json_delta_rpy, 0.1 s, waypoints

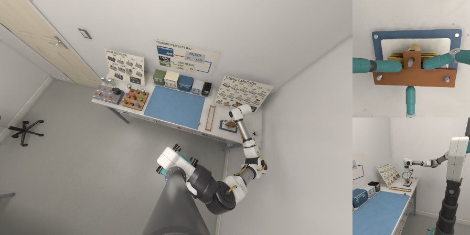R 602 -172 45, 1 -11 -99, 19 98 -11, 40, tips 0 -22 166, 22 12 166, -28 15 172. Base. Camera 24 27 1104, 28 22 -93, 61 -79 0

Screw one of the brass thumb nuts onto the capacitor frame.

{"arm": {"position": {"x": -0.4, "y": 0.1, "z": 51.8}, "rotation": {"roll": 0.6, "pitch": 0.2, "yaw": 0.0}, "grip": 0.24, "thumb": {"thumb_x": 0.0, "thumb_y": -5.7, "thumb_z": 1.5}, "index": {"index_x": 1.1, "index_y": 0.8, "index_z": 0.5}, "middle": {"middle_x": 4.5, "middle_y": -1.3, "middle_z": -4.1}}, "base": {"forward": 0.1, "left": -0.4, "turn_left": 0.0}}
